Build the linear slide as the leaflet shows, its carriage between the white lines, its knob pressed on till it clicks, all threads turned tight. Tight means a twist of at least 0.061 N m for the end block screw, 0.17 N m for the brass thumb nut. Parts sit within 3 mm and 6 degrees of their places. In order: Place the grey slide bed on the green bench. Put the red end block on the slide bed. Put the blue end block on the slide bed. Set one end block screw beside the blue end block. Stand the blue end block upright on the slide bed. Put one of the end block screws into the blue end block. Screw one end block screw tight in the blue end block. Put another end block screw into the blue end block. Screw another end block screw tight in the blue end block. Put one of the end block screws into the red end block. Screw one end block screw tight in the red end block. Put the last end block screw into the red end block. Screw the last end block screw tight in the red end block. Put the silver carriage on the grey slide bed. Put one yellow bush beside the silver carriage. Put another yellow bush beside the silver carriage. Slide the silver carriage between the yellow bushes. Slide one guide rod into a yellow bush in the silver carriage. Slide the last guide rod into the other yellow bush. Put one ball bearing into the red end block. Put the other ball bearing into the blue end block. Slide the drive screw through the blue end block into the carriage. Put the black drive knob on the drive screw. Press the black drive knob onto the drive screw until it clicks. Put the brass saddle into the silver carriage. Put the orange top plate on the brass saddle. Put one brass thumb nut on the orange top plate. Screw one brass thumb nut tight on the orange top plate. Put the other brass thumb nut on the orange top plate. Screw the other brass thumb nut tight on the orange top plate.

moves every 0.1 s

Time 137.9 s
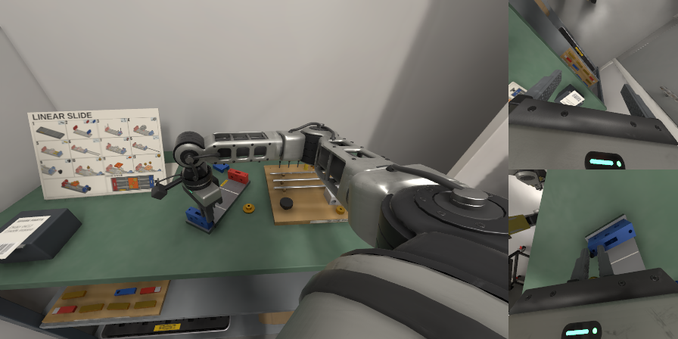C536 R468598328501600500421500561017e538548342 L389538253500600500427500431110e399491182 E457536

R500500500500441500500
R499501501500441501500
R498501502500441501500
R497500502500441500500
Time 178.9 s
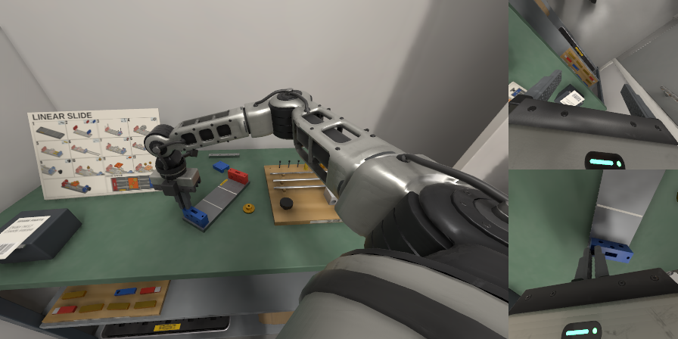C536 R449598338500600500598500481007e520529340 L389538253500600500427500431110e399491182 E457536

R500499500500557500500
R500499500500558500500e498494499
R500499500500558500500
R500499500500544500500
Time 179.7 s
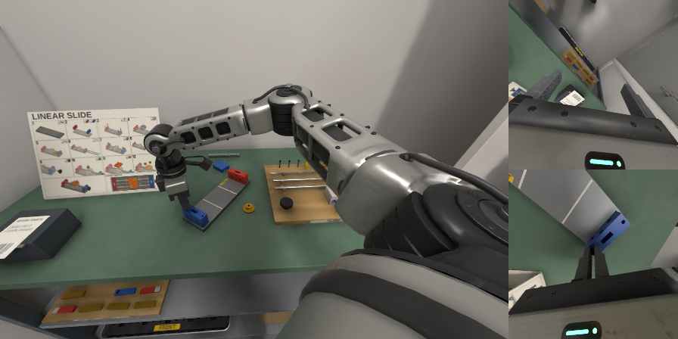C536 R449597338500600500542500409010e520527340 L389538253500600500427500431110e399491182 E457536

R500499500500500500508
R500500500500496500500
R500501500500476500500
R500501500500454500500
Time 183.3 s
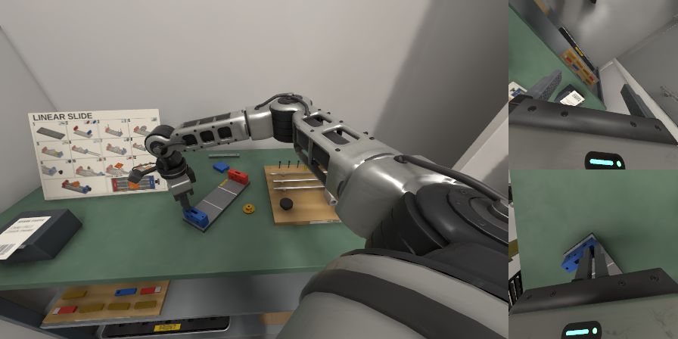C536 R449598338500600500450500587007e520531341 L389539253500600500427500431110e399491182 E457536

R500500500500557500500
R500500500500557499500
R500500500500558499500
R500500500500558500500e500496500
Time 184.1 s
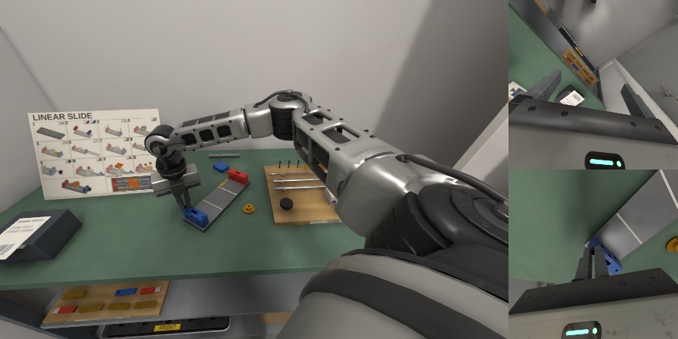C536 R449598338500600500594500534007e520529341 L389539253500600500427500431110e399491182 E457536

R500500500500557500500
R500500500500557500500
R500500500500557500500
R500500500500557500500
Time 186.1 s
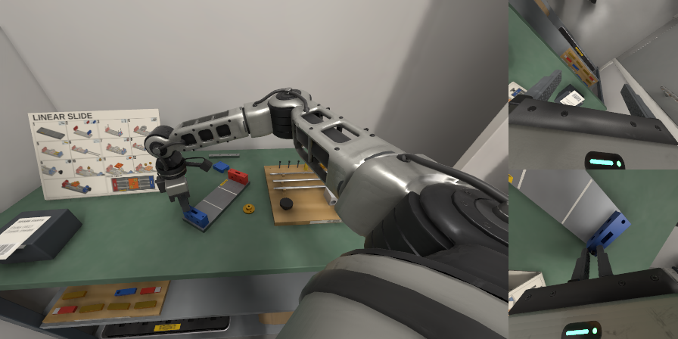C536 R449598338500600500544500410015e520528340 L389539253500600500427500431110e399491182 E457536

R500500500500464500500e501499500
R500500500500448500500
R500500500500443500500
R500500500500442500500
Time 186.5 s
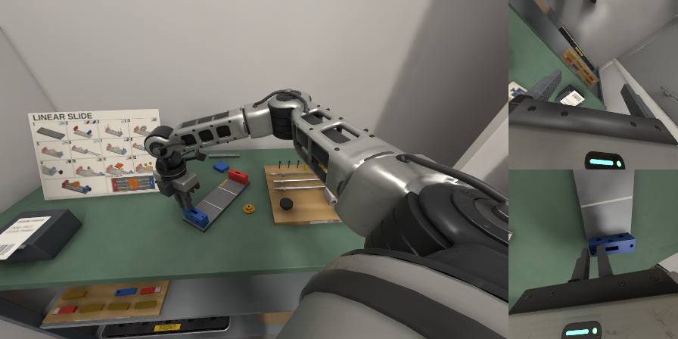C536 R449599338500600500594500466015e520529340 L389539253500600500427500431110e399491182 E457536

R500499500499443501500
R500500500500443500500
R500500500500442500500e501500500
R500500500500442500500
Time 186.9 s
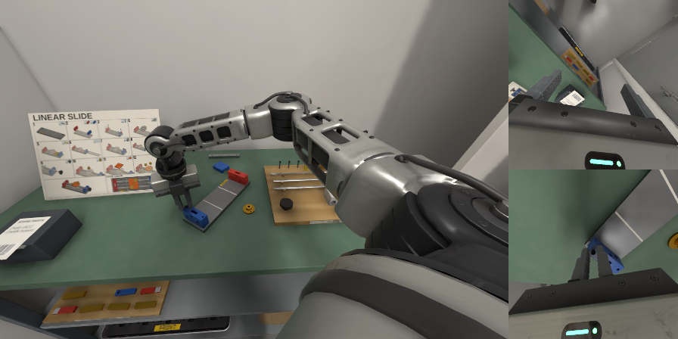C536 R449599338500600500587500550015e520530341 L389539253500600500427500431110e399491182 E457536

R500500500500443501500
R501500500500443501500
R501500500500443500500
R500500500500443500500
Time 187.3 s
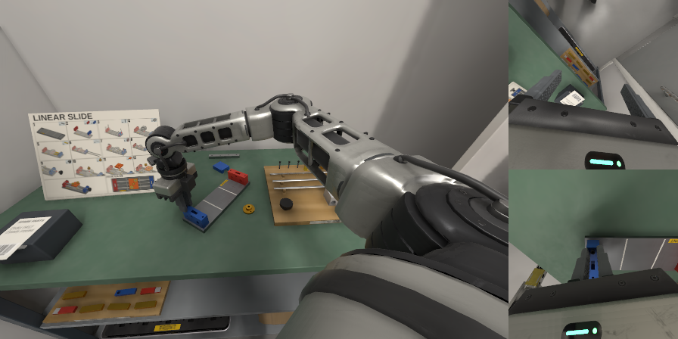C536 R450599338500600500519500598015e520531341 L389539253500600500427500431110e399491182 E457536

R499500500500442500500e498498499
R500500500500442500500 Le500501500
R500499500500443501500
R500500500500443501500
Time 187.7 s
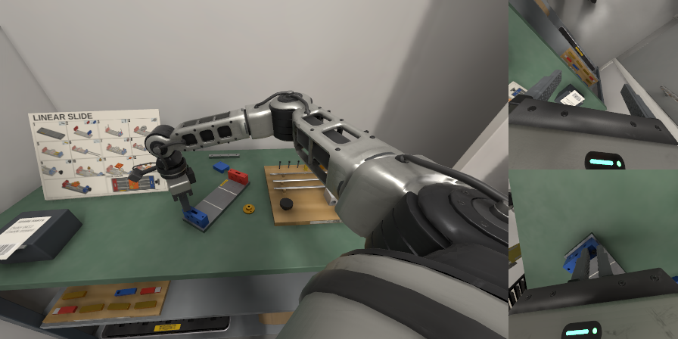C536 R449598338500600500437500578015e520530341 L389539253500600500427500431110e399491182 E457536

R500502500500442500500
R500500500500442500500
R500500500500443500500
R500500500500443500500
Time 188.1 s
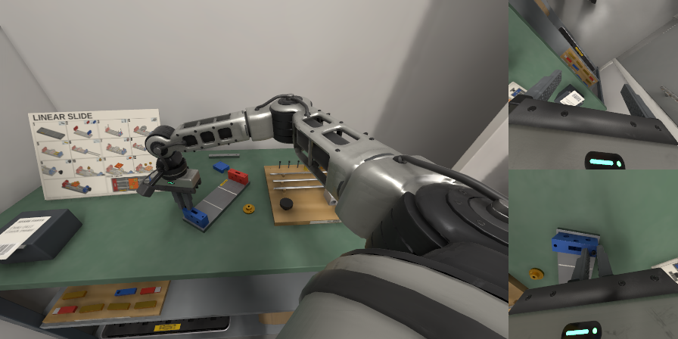C536 R449598338500600500400500502015e520531341 L389539253500600500427500431110e399491182 E457536

R500500500500443500500
R500500500500455500485
R500500500500478500500
hold
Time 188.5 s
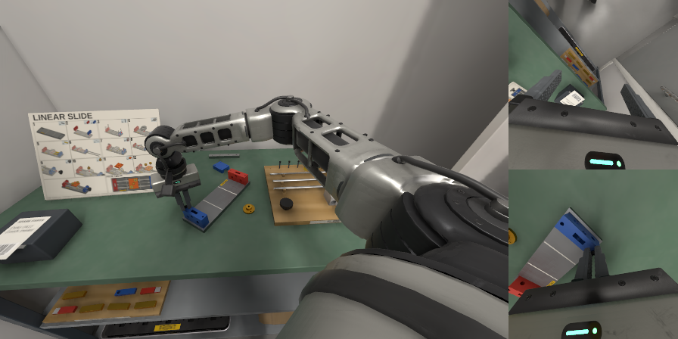C536 R449598338500600500412500452007e520532341 L389539253500600500427500431110e399491182 E457536

hold
R500500500500513500500
R500500500500536500500
R500500500500552500500
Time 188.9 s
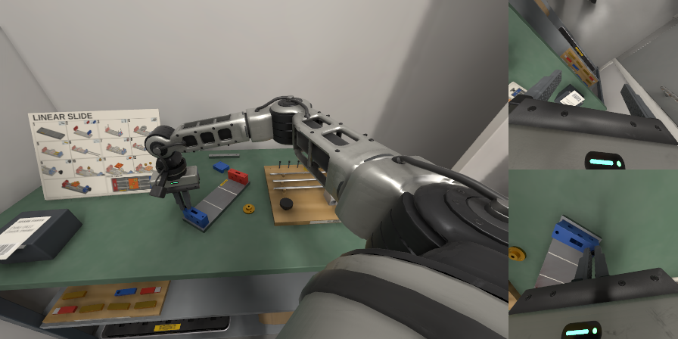C536 R449598338500600500401500486007e520532341 L389539253500600500427500431110e399491182 E457536

R500500500500557500500e501497500
R500500500500558500500
R500500500500558500500
R500500500500557499500
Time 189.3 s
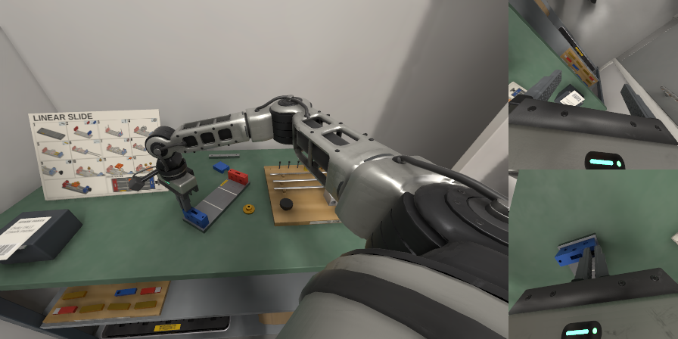C536 R449599338500600500425500566007e520532341 L389539253500600500427500431110e399491182 E457536

R501500500500557499500
R501500500500557500500e501496500
R501500500500558500500
R501500500500558500500
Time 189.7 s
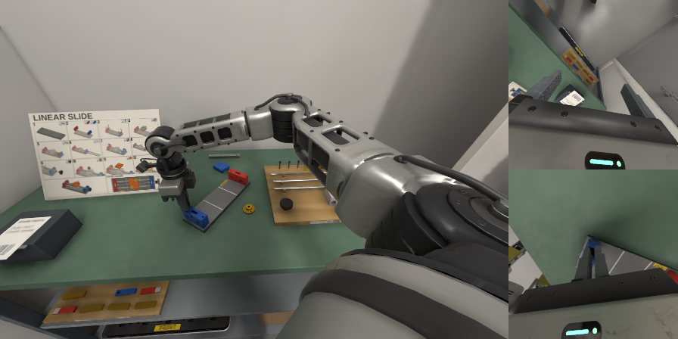C536 R449599338500600500503500600007e520531341 L389539253500600500427500431110e399491182 E457536

R501500500500557499500
R501500500499557499500
R501500500500558500500e500497500
R501500500500558500500
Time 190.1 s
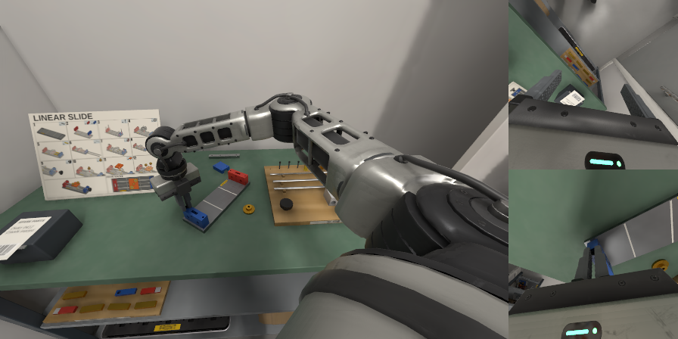C536 R449599338499600500578500563007e520531341 L389540253500600500427500432110e399491182 E457536

R501500499500557499500
R501500499499557499500
R500499499500557500500e498494499
R500499499500558500500
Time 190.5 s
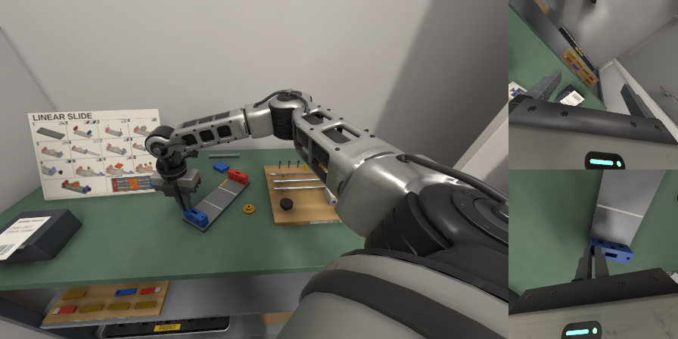C536 R449598338500600500598500481007e520529340 L389539253500600500427500431110e399491182 E457536

R500499499500558500500
R500499499499557500500
R500499499499557500500
R500499500500545500500
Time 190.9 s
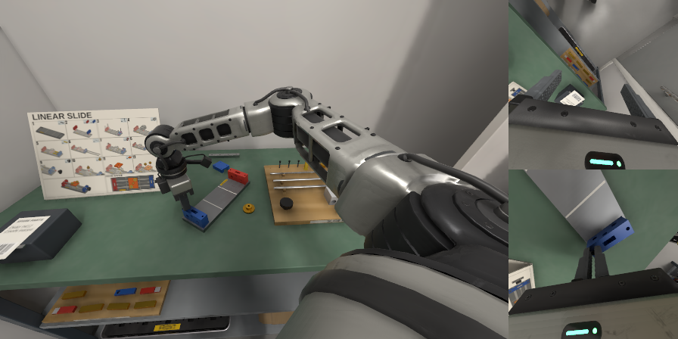C536 R449598338500600500551500414007e520528340 L389538253500600500427500431110e399491182 E457536

R500499500500522500500
hold
hold
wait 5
R500498500500500500510
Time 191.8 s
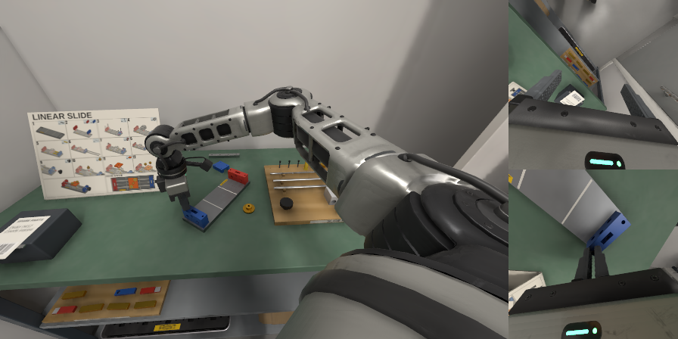C536 R449598338500600500542500409007e520528340 L389539253500600500427500431110e399491182 E457536

R500498500500500500508
hold
hold
R500501500500487500500
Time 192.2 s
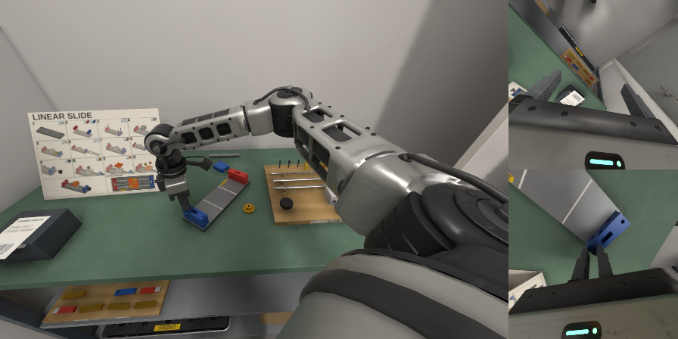C536 R449597338500600500542500409015e520527340 L389539253500600500427500431110e399491182 E457536

R500501500500464500500
R500500500500448500500
R500500500500443500500e499500500
R500500500500442500500
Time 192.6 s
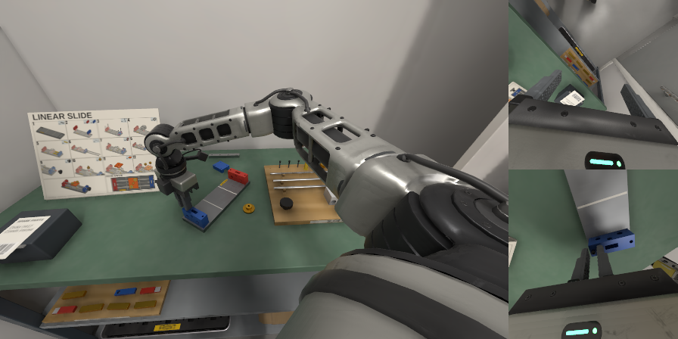C536 R449598338500600500590500456015e520529340 L389539253500600500427500431110e399491182 E457536

R500500499500443500500
R500501500500443500500
R500500500500442500500
R500500500500442501500
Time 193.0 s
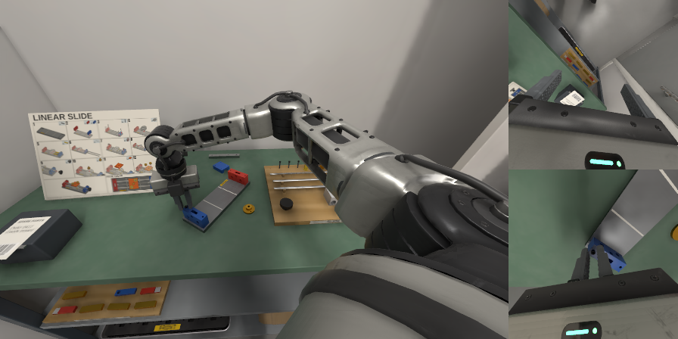C536 R449598338500600500592500540015e520530341 L389539253500600500427500431110e399491182 E457536

R500500500500443501500
R500500500500443500500
R500500500500443500500e500499500
R500500500500442500500
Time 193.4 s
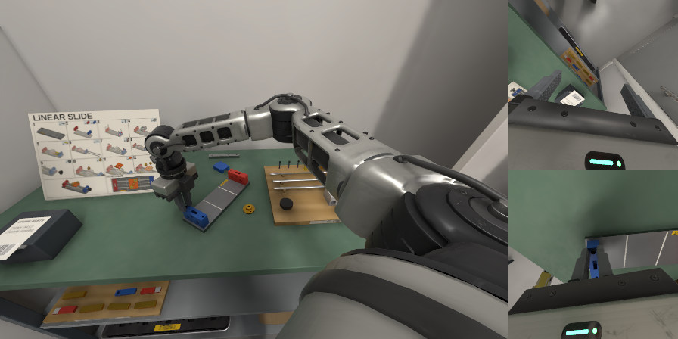C536 R449599338500600500529500596015e520531341 L389540253500600500427500432110e399491182 E457536

R500500500500442501500
R500500500500443501500
R500500500500443500500
R500500500500442500500
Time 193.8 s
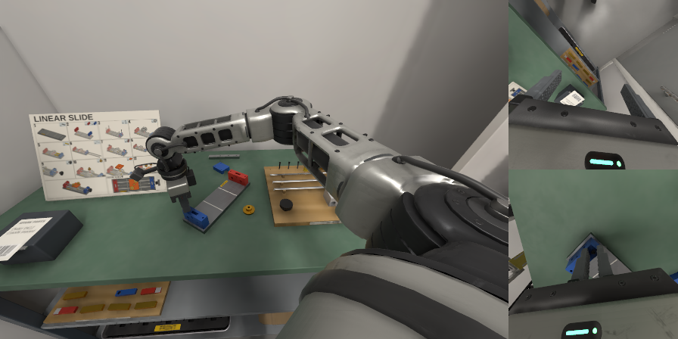C536 R449599338500600500455500589015e520532341 L389540253500600500427500431110e398492182 E457536

R499500500500442500500
R500500500500443500500
R500500500500443500500
R500500500500443500500e501498500 Le501500500
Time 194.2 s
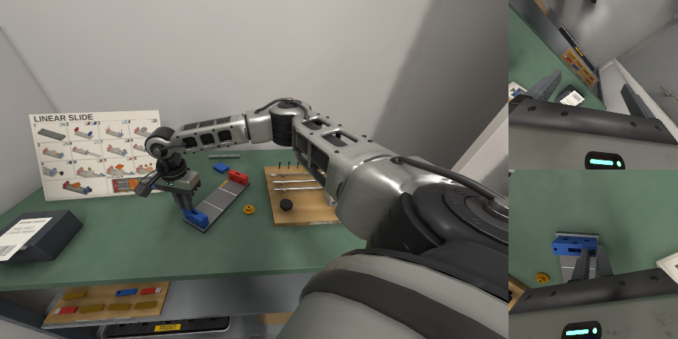C536 R449599338500600500401500513015e520533341 L389540253500600500427500431110e398492182 E457536

R500500500500443501500
R500500500500455500485
R500500500500478500500
R500500500
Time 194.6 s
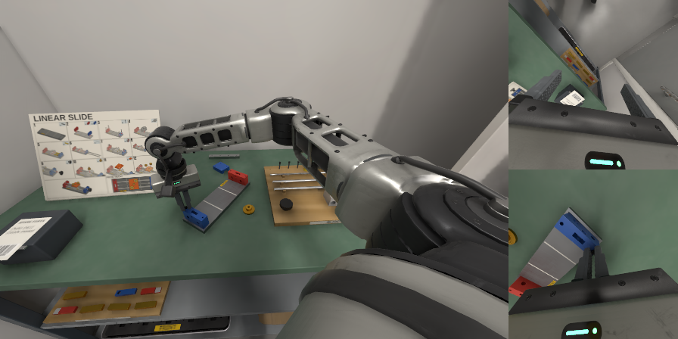C536 R449599338500600500412500452007e520533341 L389540253500600500427500431110e399491182 E457536

hold
R500500500500513500500
R500500500500536500500
R500500500500552500500
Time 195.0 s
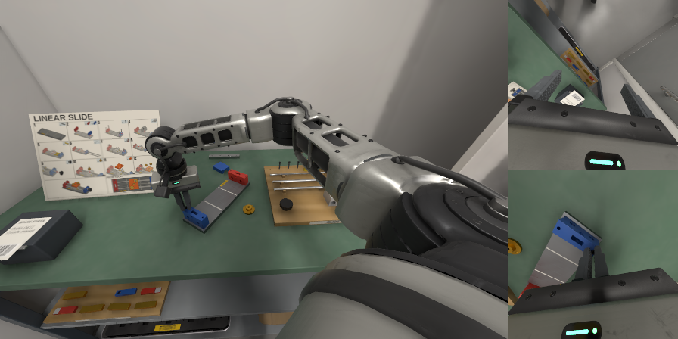C536 R449599338500600500403500475007e521533341 L389540253500600500427500431110e399491182 E457536

R500500500500557500500e499496500 Le501500500
R500500500500558500500
R500500500500558500500
R500500500500557500500
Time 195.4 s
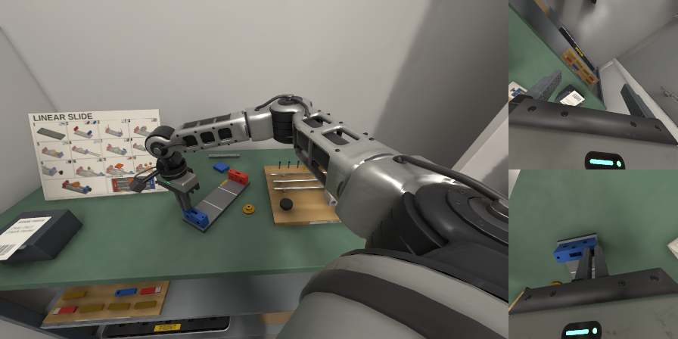C536 R449599338500600500419500558007e520532341 L389539253500600500427500431110e399491182 E457536

R500500500500557500500
R500500500499557500500
R500500500499558500500e500497500
R500500500500558499500 Le499503500
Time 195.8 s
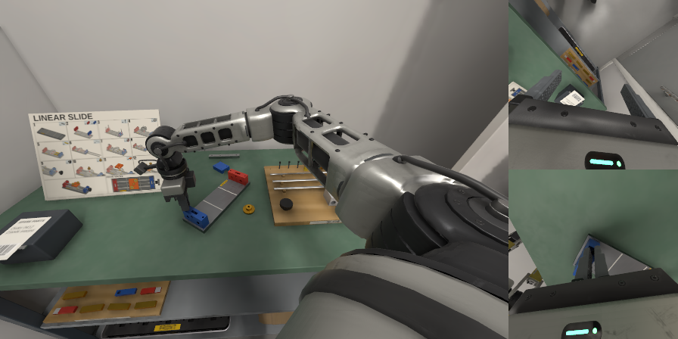C536 R449599338499600500491500600007e521532341 L389540253500600500427500432110e399491182 E457536

R500500500500557499500
R500500500500557500500e500497500
R500499500500558500500
R500499500500558500500
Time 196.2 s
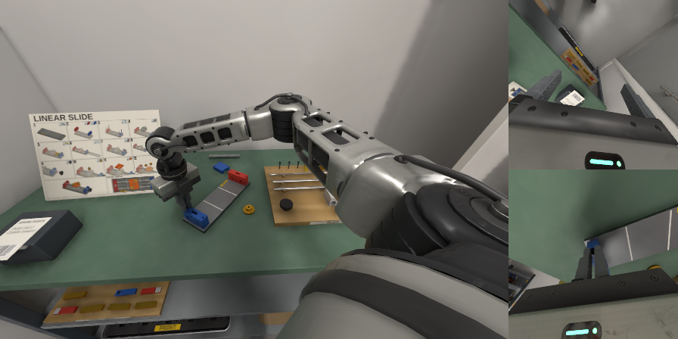C536 R449599338500600500571500571007e520531341 L389540253500600500427500432110e399491182 E457536

R500499500500557500500
R500499500500557499500
R500499500500558499500e499495499
R500499500500558500500
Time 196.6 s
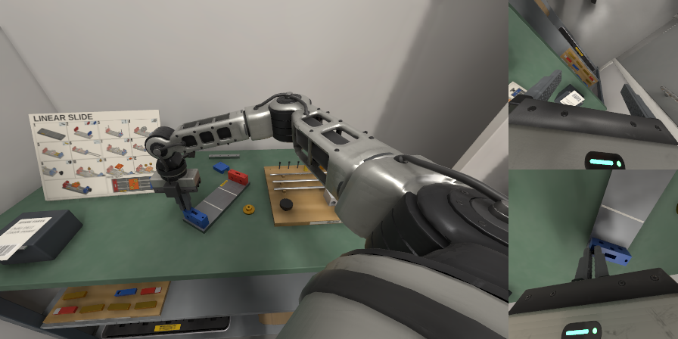C536 R449599338500600500600500492007e520530340 L389539253500600500427500431110e399491182 E457536

R500499500500557500500
R500499500500557500500
R500499500500557500500
R500499500500545500500
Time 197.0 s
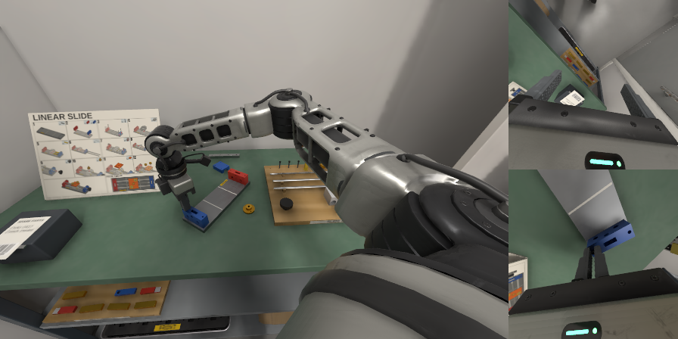C536 R449598338500600500559500419007e520529340 L389539253500600500427500431110e399491182 E457536

R500499500500522500500
hold
hold
R500499500500500500510
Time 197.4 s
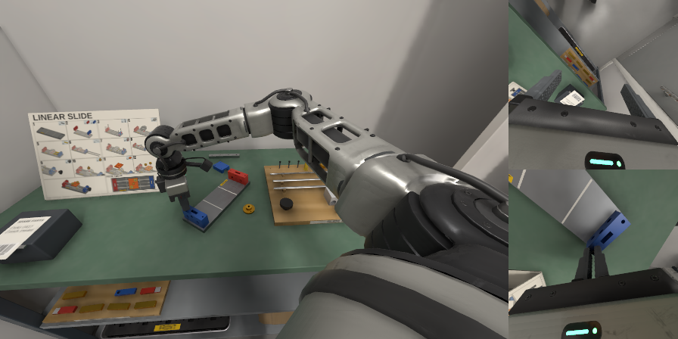C536 R449598338500600500542500409007e520529340 L389539253500600500427500431110e399491182 E457536

R500499500500500500508
hold
hold
R500501500500496500500
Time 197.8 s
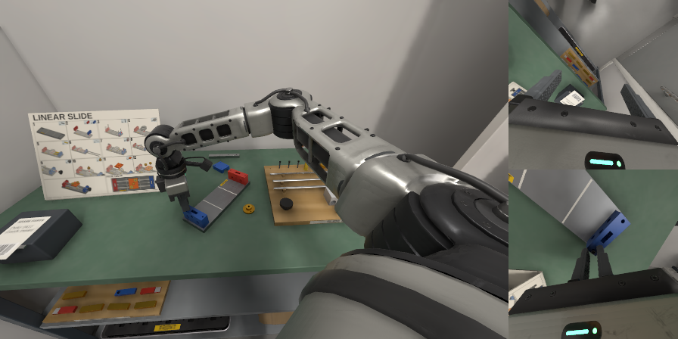C536 R449598338500600500542500409015e520528340 L389539253500600500427500431110e399491182 E457536

R500501500500476500500e500499500
R500500500500454500500
R500500500500444500500
R500500500500443500500
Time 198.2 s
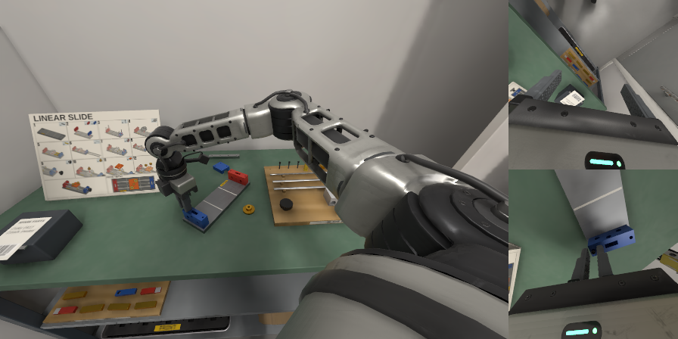C536 R449599338500600500584500446015e520529341 L389540253500600500427500432110e399491182 E457536

R500500500500443500500
R500500500500442500500
R501500500500442500500
R501500500500443500500e501500500
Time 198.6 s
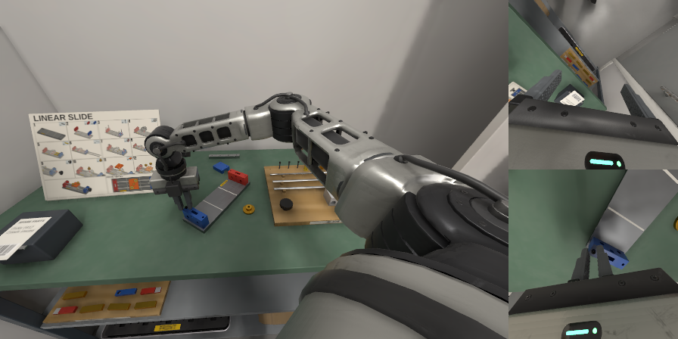C536 R449599338500600500595500530015e520531341 L389540253500600500427500431110e399491182 E457536

R500500500500443501500
R499500500500442501500
R500500500500442500500
R500500500500443500500
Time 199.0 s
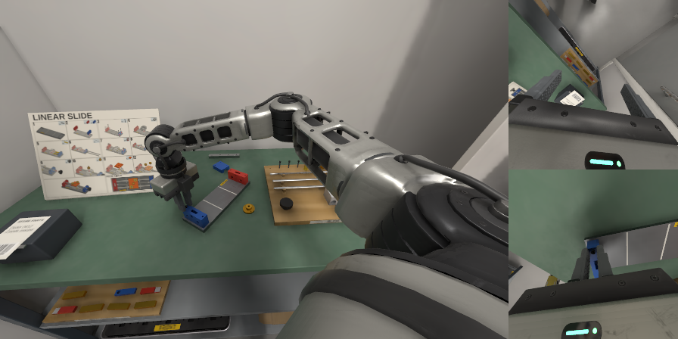C536 R449598338500600500539500592015e520531341 L389539253500600500427500431110e399491182 E457536

R500500500500443501500e500497500
R500500500500443501500
R500500500500443500500
R500501500500442500500
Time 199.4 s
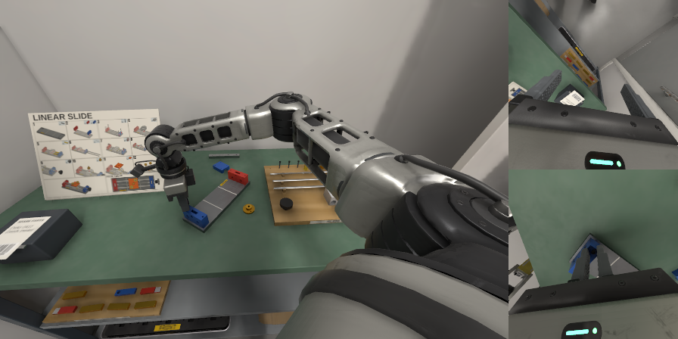C536 R449598338500600500455500590015e520531341 L389539253500600500427500431110e399491182 E457536

R500500500500442501500
R500499500500443501500
R500500500500443500500
R500501500500442500500
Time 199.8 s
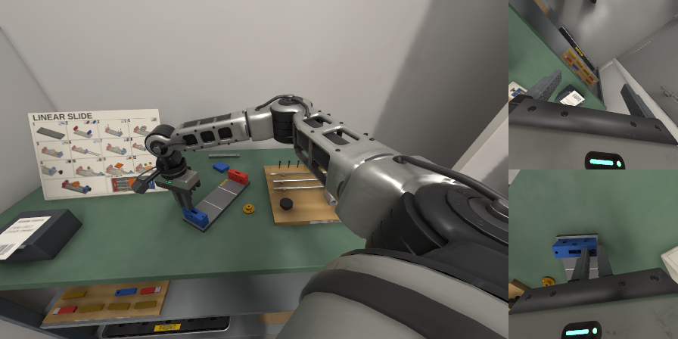C536 R449598338500600499403500524015e520532341 L389539253500600500427500431110e399491182 E457536

R500500500500442500500
R500500500501447500485e501499500
R500500500500467500500
R500500500500488500500
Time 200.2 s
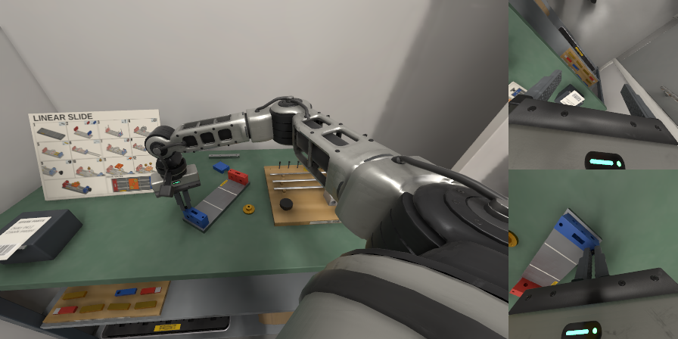C536 R449599338500600500411500454007e520533341 L389539253500600500427500432110e399491182 E457536

hold
R500500500500504500500
R500500500500524500500
R500500500500546500500
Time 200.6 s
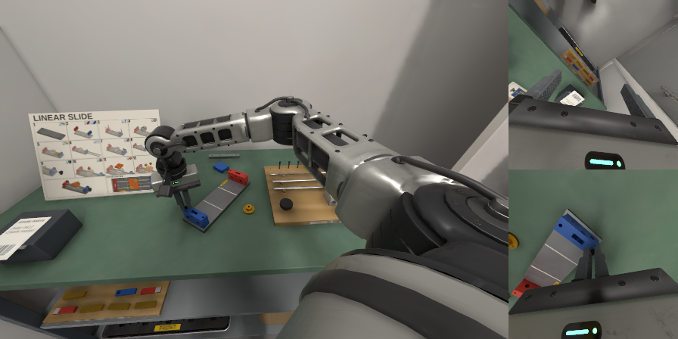C536 R449599338500600500406500466007e520533341 L389539253500600500427500431110e399491182 E457536

R500500500500556500500
R500500500500557500500e499496500 Le501500500
R500500500500557500500
R500500500500557500500
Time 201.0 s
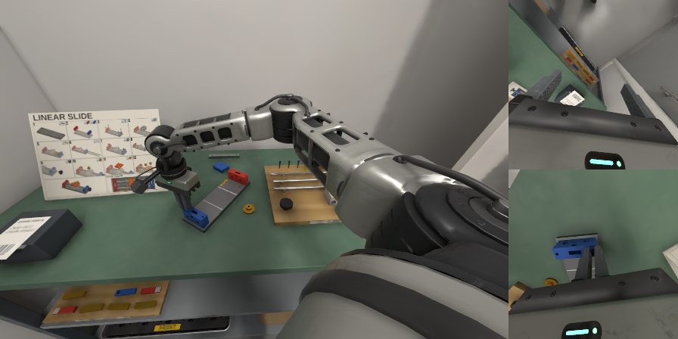C536 R449598338500600500413500548007e520531341 L389539253500600500427500431110e399491182 E457536

R500500500500558500500
R500500500500558500500
R500500500500557500500
R500500500499557500500e500497500
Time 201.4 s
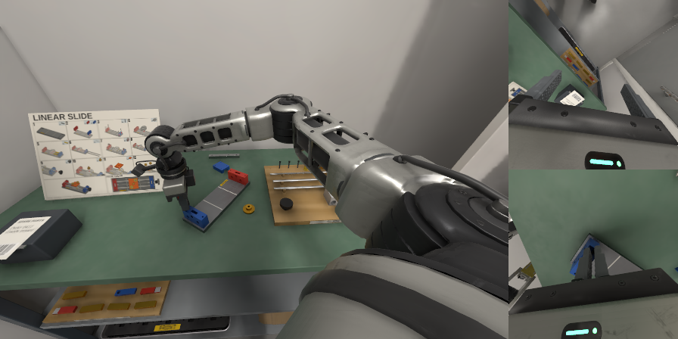C536 R449598338500600500480500598007e520531341 L389539253500600500427500431110e399491182 E457536

R500500500499558500500
R500500500500558499500
R500500500500557499500
R500500500500557500500
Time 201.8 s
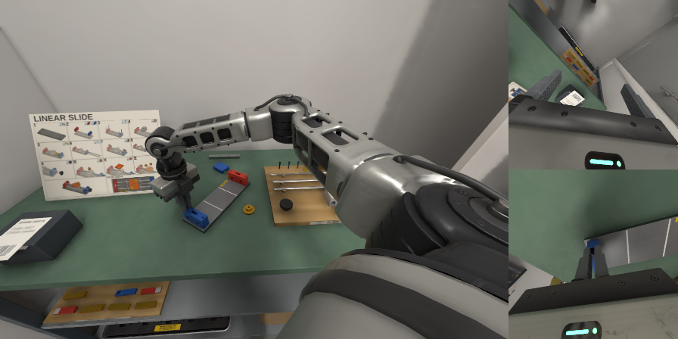C536 R449599338500600500562500578007e520531341 L389540253500600500427500432110e399491182 E457536

R500500500500558500500e498494499
R500500500500558500500
R500500500500557499500
R500500500500557499500
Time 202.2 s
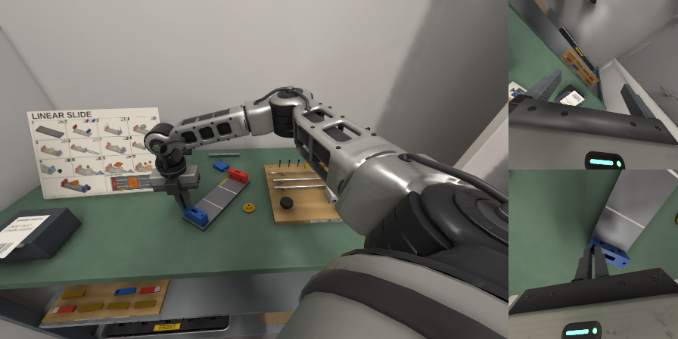C536 R449597338500600500600500503007e520528340 L389538253500600500427500431110e399491182 E457536

R500500500500558500500
R500500500500558500500
R500500500500557500500
R500500500500553499500
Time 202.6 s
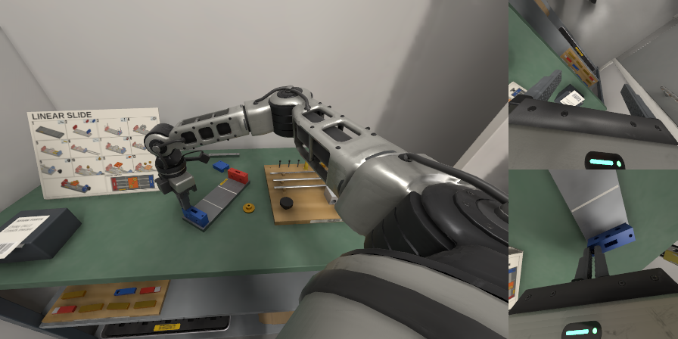C536 R449597338500600500567500426007e520527340 L389538253500600500427500431110e399491182 E457536

R500500500500533499500
R500500500500512500500
hold
hold
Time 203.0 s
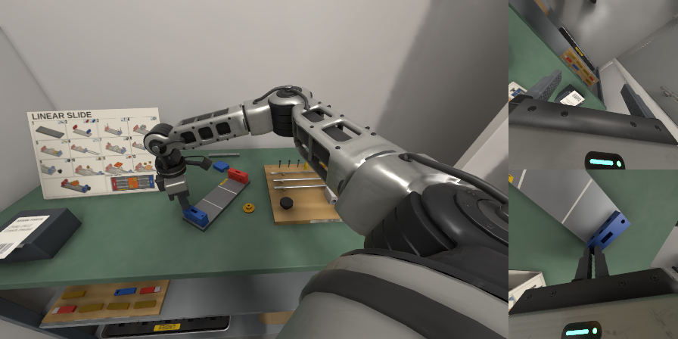C536 R449597338500600500542500409007e520527340 L389538253500600500427500431110e399491182 E457536

hold
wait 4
R500501500500500500510
R500501500500500500508
hold
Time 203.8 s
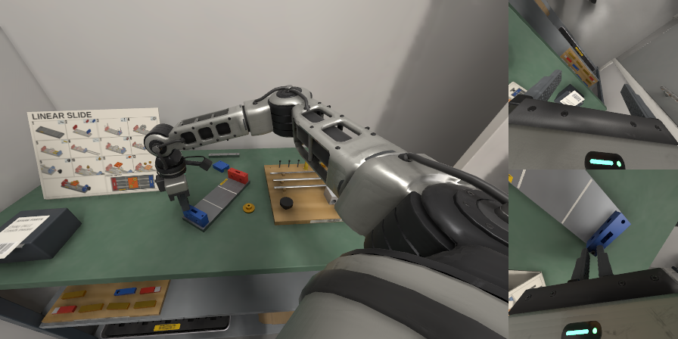C536 R449597338500600500542500409015e520527340 L389538253500600500427500431110e399491182 E457536

R500500500
R500500500500487500500
R500500500500464500500
R500500500500448500500
